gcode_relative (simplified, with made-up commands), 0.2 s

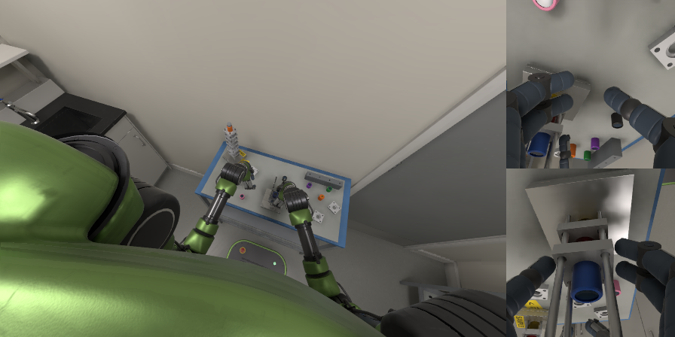R 406 14 102, 1 31 -95, -100 3 0, 54, tips 0 -41 145, 12 30 146, -12 30 147. L 439 155 115, 8 -30 -95, 96 28 0, 26, tips 0 21 143, 12 -23 145, -12 -23 145. Base. Camera 94 23 910, 46 17 -87, 34 -94 0

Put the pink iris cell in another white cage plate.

T1 G91 G1 X-0.2 Y-0.7 Z0.6 A0.0 B0.0 C0.0 S58.1
T1 M100 (thumb) 0.0 2.7 0.0
T1 M100 (index) 0.0 4.9 0.0
T1 M100 (middle) 0.0 3.9 0.0
T2 G91 G1 X0.2 Y-0.1 Z-0.4 A0.2 B0.1 C0.3 S23.7
T2 M100 (thumb) 0.0 3.2 1.2
T2 M100 (index) 0.0 -1.1 0.9
T2 M100 (middle) 0.0 -1.6 0.9
